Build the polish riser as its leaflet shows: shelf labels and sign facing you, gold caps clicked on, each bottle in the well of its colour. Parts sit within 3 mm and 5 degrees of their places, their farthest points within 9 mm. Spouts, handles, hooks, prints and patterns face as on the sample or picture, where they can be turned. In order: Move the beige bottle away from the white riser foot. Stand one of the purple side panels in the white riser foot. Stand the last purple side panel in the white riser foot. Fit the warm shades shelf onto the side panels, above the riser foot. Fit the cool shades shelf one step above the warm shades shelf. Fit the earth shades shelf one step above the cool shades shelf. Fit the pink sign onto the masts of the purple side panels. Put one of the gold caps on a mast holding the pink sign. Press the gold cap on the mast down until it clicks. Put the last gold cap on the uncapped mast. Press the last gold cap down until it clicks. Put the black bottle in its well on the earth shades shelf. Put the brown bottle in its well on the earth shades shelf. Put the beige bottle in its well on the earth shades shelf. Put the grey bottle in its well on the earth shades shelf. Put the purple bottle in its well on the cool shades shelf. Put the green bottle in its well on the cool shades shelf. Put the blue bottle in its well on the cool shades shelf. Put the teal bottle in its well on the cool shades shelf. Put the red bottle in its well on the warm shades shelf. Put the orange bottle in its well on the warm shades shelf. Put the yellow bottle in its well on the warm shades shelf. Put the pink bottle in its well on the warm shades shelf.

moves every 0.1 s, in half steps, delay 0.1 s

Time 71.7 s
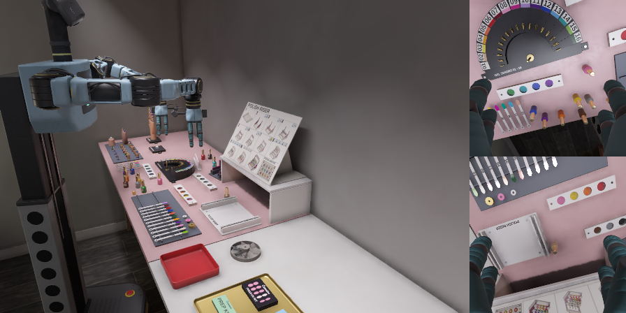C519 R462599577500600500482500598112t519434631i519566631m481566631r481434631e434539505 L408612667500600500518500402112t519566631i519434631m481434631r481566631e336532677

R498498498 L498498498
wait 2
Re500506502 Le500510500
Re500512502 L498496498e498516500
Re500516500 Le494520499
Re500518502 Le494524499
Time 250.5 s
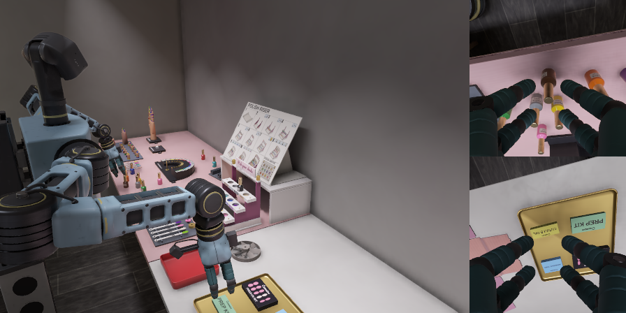C519 R496631399512599503474500596028t519478631i519522631m481522631r481478631e424568358 L359654625524597508468500595025t518521631i519480631m481480631r481520631e307555573

L510516487500422498500
L509528489500432498500
L507538493500450498500
L503542494500468500500
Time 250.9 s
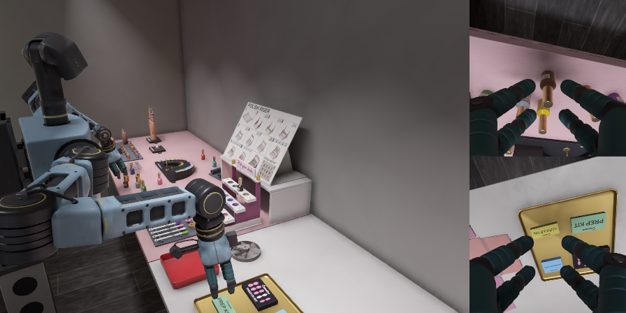C519 R496631399512599503474500596028t519478631i519522631m481522631r481478631e424568358 L360657623519597517433500574025t518521631i519480631m481480631r481520631e310552574

L500532498
hold
hold
L498500498
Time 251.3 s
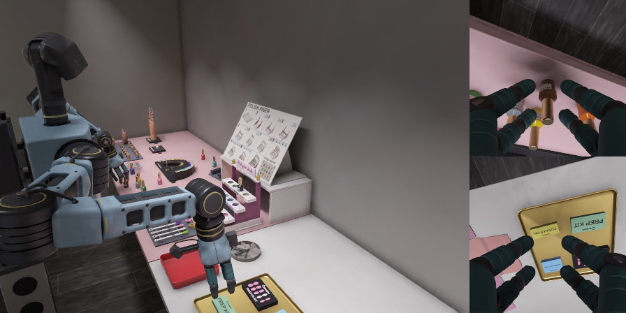C519 R496631399512599503474500596028t519478631i519522631m481522631r481478631e424568358 L361662623516597520424500564025t518521631i519480631m481480631r481520631e312554577

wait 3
Lm500503501r500497501
hold
hold
Lm500504500r500496500
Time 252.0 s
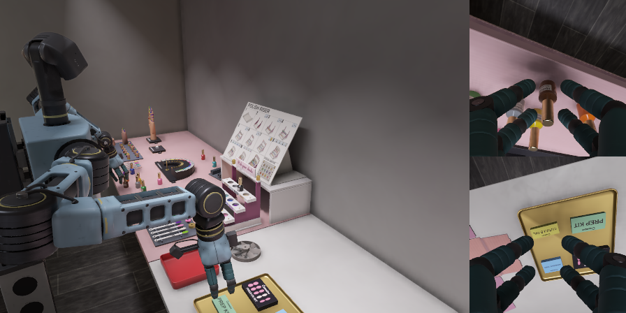C519 R496631399512599503474500596028t519478631i519522631m481522631r481478631e424568358 L361662623516597520423500564025t518521631i519480631m481481632r481519632e312554577

Lm500505499r500495499
Lm500505499r500495499
Lm500505499r500495499
hold
Lm500505499r500495499
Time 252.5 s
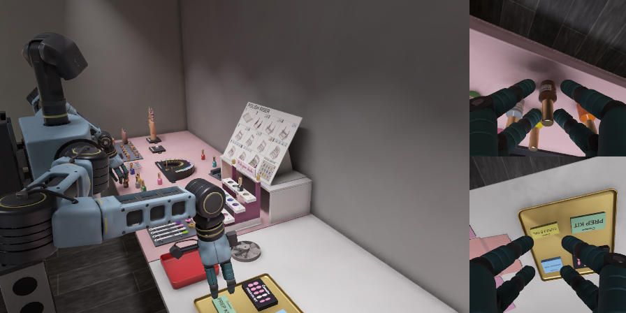C519 R496631399512599503474500596028t519478631i519522631m481522631r481478631e424568358 L361662623516597520423500564025t518521631i519480631m481487632r481514632e312554577

hold
Lm500505499r500495499
Lm500506499r500494499
Lm500506498r500493498
Lm500507497
L502488498e493498493
L507464495500502500500
L517438490500508498500
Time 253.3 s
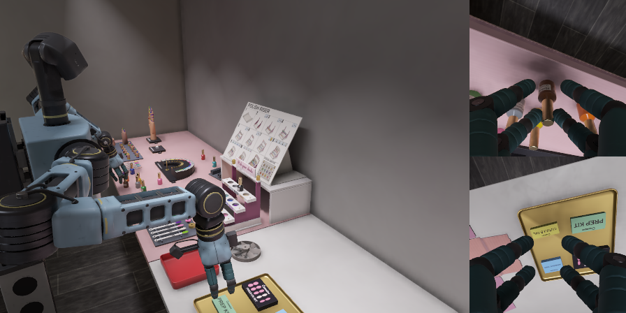C519 R496631399512599503474500596028t519478631i519522631m481522631r481478631e424568358 L361662623516597520423500564025t518521631i519480631m481487632r481513632e312554576

L530416483500512500500
L537414480500514500500
L534428482500512500500
L524452487
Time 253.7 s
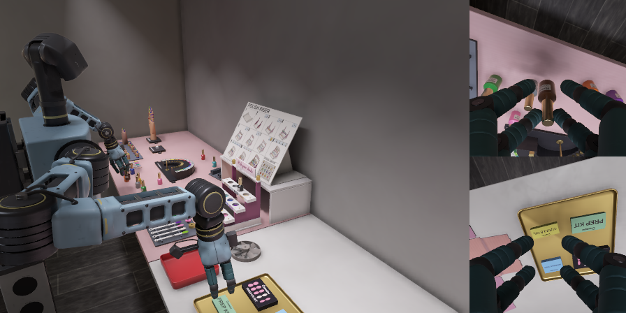C519 R496631399512599503474500597028t519478631i519522631m481522631r481478631e424569358 L365649620517597519427500569025t518521631i519480631m481487632r481513632e310549573

L513476492
hold
hold
L500498500500502500500
hold
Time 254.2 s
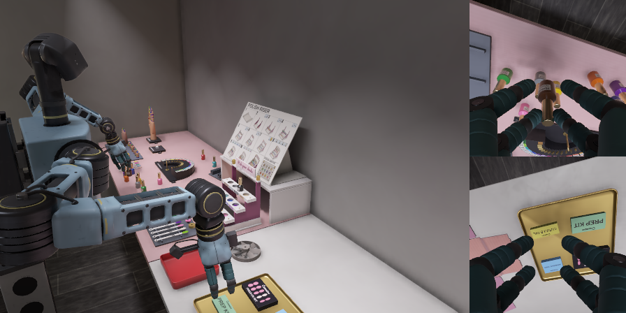C519 R496631399512599503474500596028t519478631i519522631m481522631r481478631e424569358 L368645619518597519429500570025t518521631i519480631m481487632r481513632e310546571

hold
hold
L530488487500504500500
L564476473500510500500
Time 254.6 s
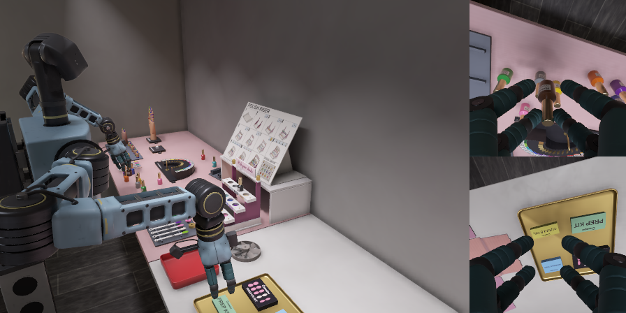C519 R496631399512599503474500596028t519478631i519522631m481522631r481478631e424569358 L368645619518597518430500571025t518521631i519480631m481487632r481513632e309546571

L608464457500518500500
L640460444500524500500
L652466440500524500500
L652474442500524498500
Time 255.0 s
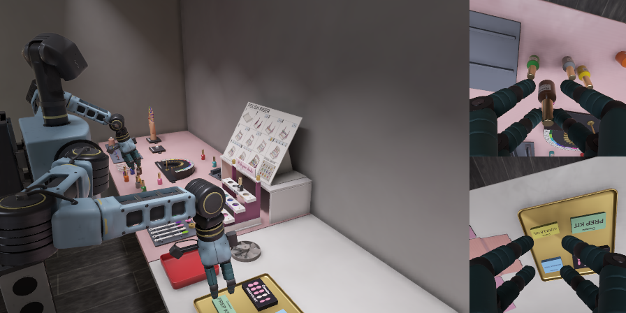C519 R496631399512599503474500597028t519478631i519522631m481522631r481478631e424569358 L386639612519597516437499578025t518521631i519480631m481487632r481513632e312550575

L647480447500520496500e556740551
L649482448500520496500e599760534
L660480443500520496500e647722520
L673478434500524498500
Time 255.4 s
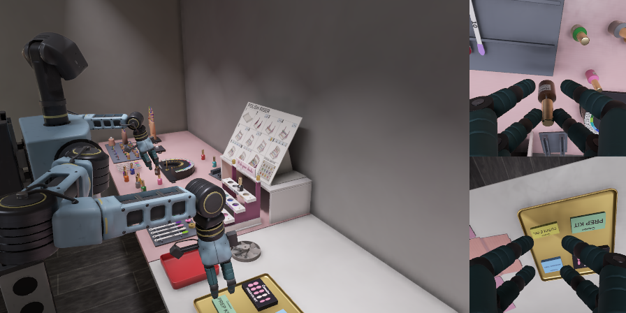C519 R496631399512599503474500596028t519478631i519522631m481522631r481478631e424568358 L409637604522597513447501585025t518521631i519480631m481487632r481513632e319583584

L680474429502528500500
L680474427502530500500
L678472427502530498500
L674472428502530498500
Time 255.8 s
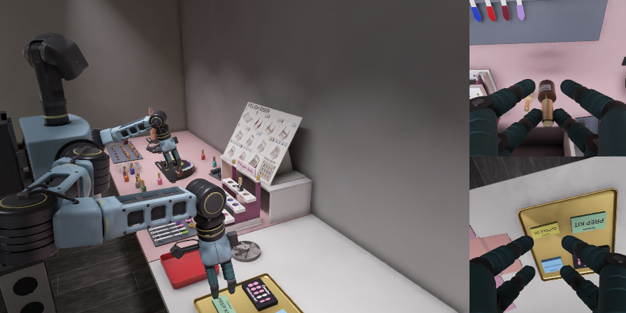C519 R496631399512599503474500597028t519478631i519522631m481522631r481478631e424569358 L438634593523597509459501591025t518521631i519480631m481487632r481513632e349604585

L672472428502530498500
L672472430502530498500
L672476430502530496500
L667482432502532496500
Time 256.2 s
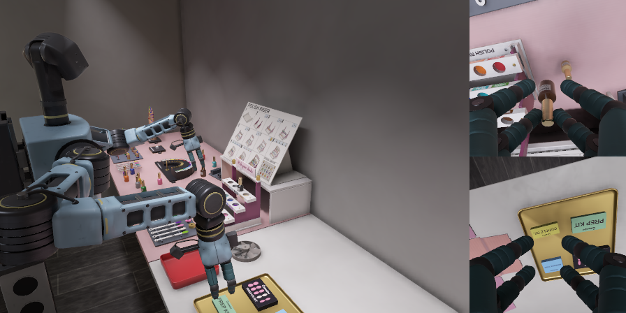C519 R496631399512599503474500597028t519478631i519522631m481522631r481478631e424569358 L466629581524597505475501597025t518521631i519480631m481487632r481513632e378602579

L646490441502532496500
L612500455502528496500
L572504472502520496500
L536504488
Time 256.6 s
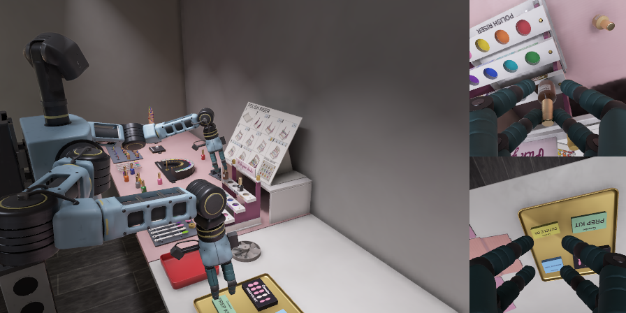C519 R496632398512599503474500597028t519478631i519522631m481522631r481478631e424569358 L489628572524597501491501600025t518521631i519480631m481487632r481513632e400593566

hold
hold
hold
hold
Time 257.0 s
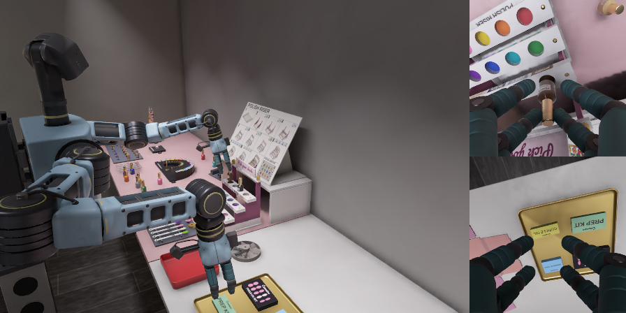C519 R496631399512599503474500596028t519478631i519522631m481522631r481478631e424569358 L492629571525597501494500600025t518521631i519480631m481487632r481513632e403590563

hold
hold
L496498502
L494498503
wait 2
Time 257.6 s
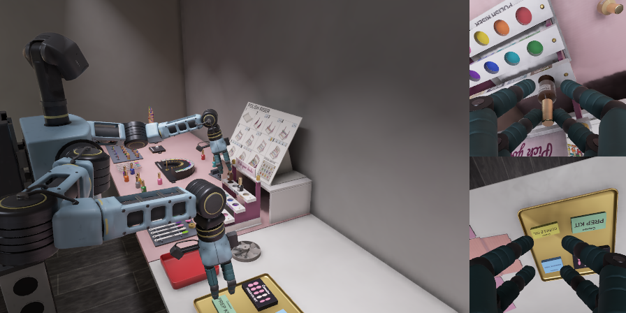C519 R496631399512599503474500596028t519478631i519522631m481522631r481478631e424569358 L492629571526597502494500600025t518521631i519480631m481487632r481513632e403590563

hold
hold
L500506496504502500500
L503512494506502503500
L503518494
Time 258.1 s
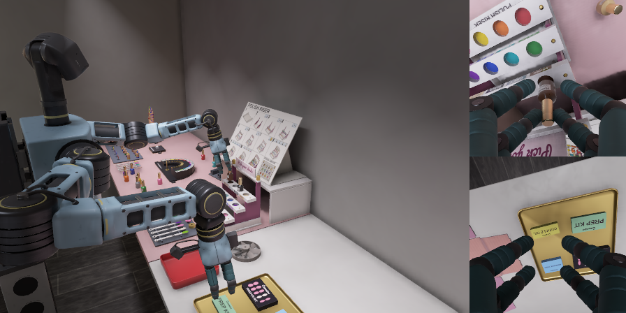C519 R496631399512599503474500596028t519478631i519522631m481522631r481478631e424569358 L492629571525597502495499600025t518521631i519480631m481487632r481513632e403590563

L500518496
L498520498
L498518500
L498514500
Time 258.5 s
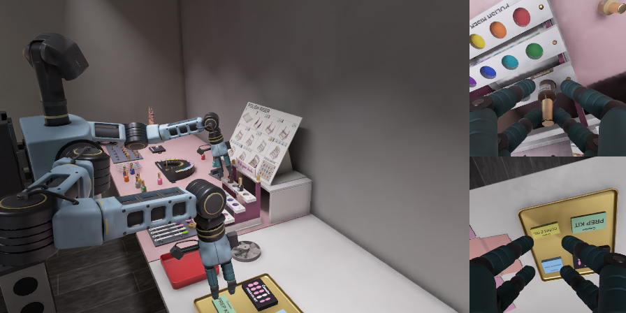C519 R496631399512599503474500596028t519478631i519522631m481522631r481478631e424569358 L493633570524597504495497600025t518521631i519480631m481487632r481513632e404591562

hold
L496502500
hold
hold
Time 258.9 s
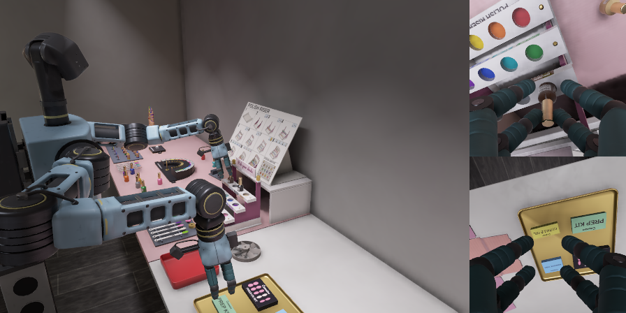C519 R496631399512599503474500596028t519478631i519522631m481522631r481478631e424569358 L493634570525597504495497600025t518521631i519480631m481487631r481513632e404592562

hold
Lm500501500r500499500
Lm500501500r500501500
Lt500502500i500498500m500498500r500502500
Lm500497500r500503500
Lt500499500i500499500
Lt500499500m500497500r500502500
Li500501500m500494499r500506499
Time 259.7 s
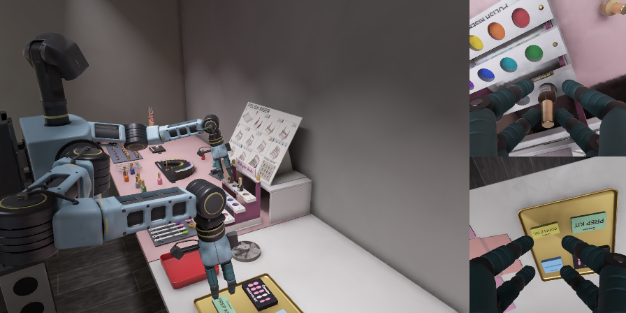C519 R496631399512599503474500596028t519478631i519522631m481522631r481478631e424569358 L493634570524597504495497600027t518521631i519478631m481484632r481516632e404592562

Lr500505499
L498488502
L498470502500498498500r500501499
L487464505500492496500
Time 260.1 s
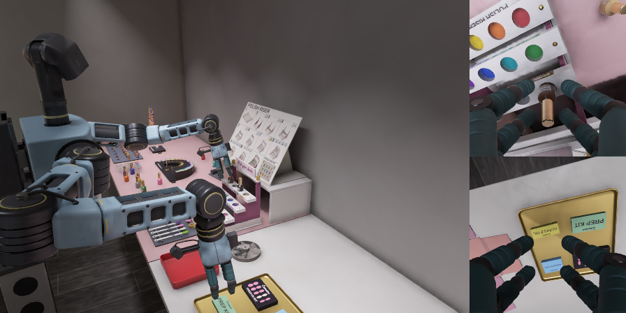C519 R496631399512599503474500596028t519478631i519522631m481522631r481478631e424569358 L493634570524597504495497600026t518521631i519479631m481479631r481521632e404592562

L473472511501484492500
L444500528500474486500
L416534546500466482500
L401562573501460478500e378586562
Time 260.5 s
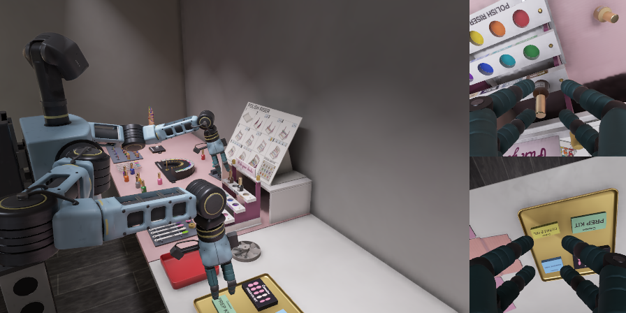C519 R496632398512599503474500596028t519478631i519522631m481522631r481478631e424569358 L488630573529595507485497599026t518521631i519479631m481479631r481521631e400594566

L402578597503456476500
L413588604503458478500
L428594594504466482500
L445590572503476488500
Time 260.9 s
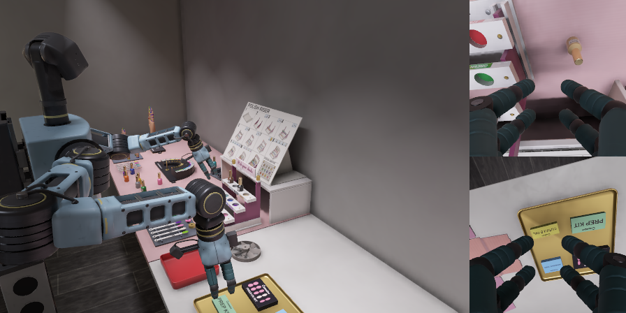C519 R496631399512599503474500596028t519478631i519522631m481522631r481478631e424568358 L474643588538591516463500593026t518521631i519479631m481479631r481521631e380606575

L460576544503484492500
L475552523
hold
hold
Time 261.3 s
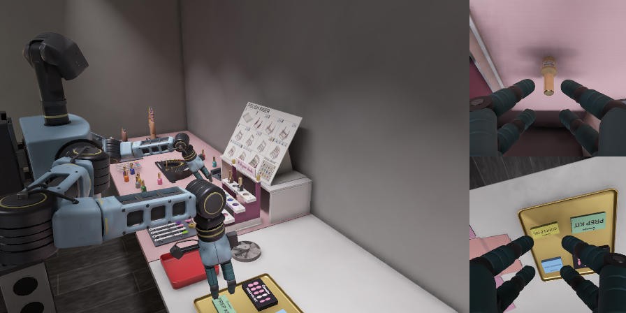C519 R496631399512599503474500596028t519478631i519522631m481522631r481478631e424568358 L468654595541589521454500589026t518521631i519479631m481479631r481521631e370612576

hold
hold
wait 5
L496518498
L497536496
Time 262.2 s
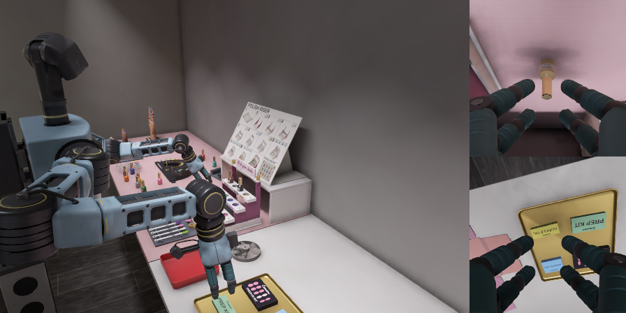C519 R496631399512599503474500596028t519478631i519522631m481522631r481478631e424568358 L468655595541589521454500589026t518521631i519479631m481479631r481521631e369612576

L497548496
L498544498
L498528500
L496514500
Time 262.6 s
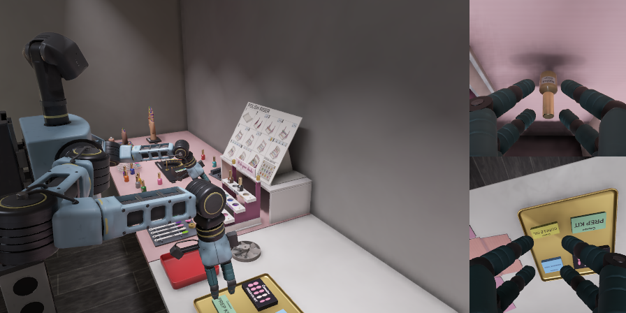C519 R496631399512599503474500596028t519478631i519522631m481522631r481478631e424568358 L468662595541589521454500589026t518521631i519479631m481479631r481521631e369614575

L496504500
hold
hold
Lm500503501r500497501
hold
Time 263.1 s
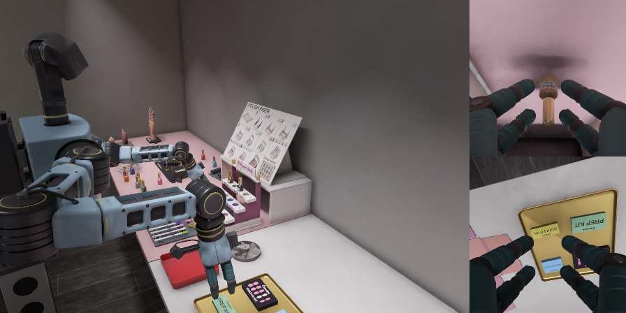C519 R496631399512599503474500596028t519478631i519522631m481522631r481478631e424568358 L467663595541589521454500589026t518521631i519479631m481479631r481521631e369615575

hold
Lm500503500r500496500
Lm500504500r500496500
Lm500504500r500496500
Lm500504500r500495500
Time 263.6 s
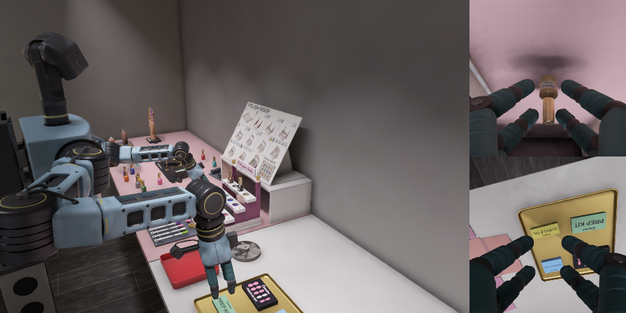C519 R496631399512599503474500596028t519478631i519522631m481522631r481478631e424568358 L467663595541589521454500589026t518521631i519479631m481483632r481516632e369615575

Lm500505499r500496499
hold
Lm500505499r500496499
Lm500505499r500494498
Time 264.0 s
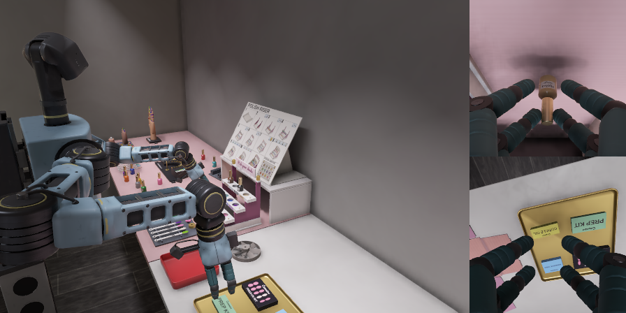C519 R496631399512599503474500596028t519478631i519522631m481522631r481478631e424568358 L467663595541589521454500589026t518521631i519479631m481486632r481513632e369615575

Lm500505499
Lm500506499r500493498
Lm500507498
L498484496r500493497
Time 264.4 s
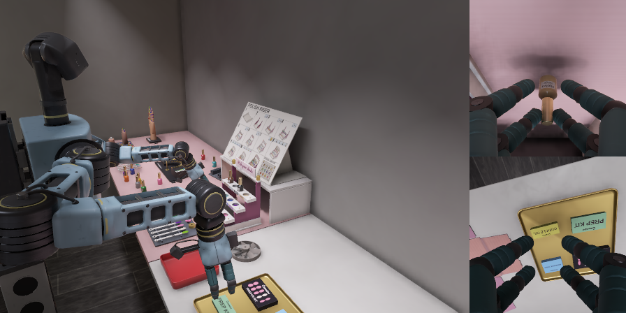C519 R496631399512599503474500596028t519478631i519522631m481522631r481478631e424568358 L467663595541589521454500589026t518521631i519479631m481487632r481513632e369615575

L497458488
L498436480
L497428473
L497440475
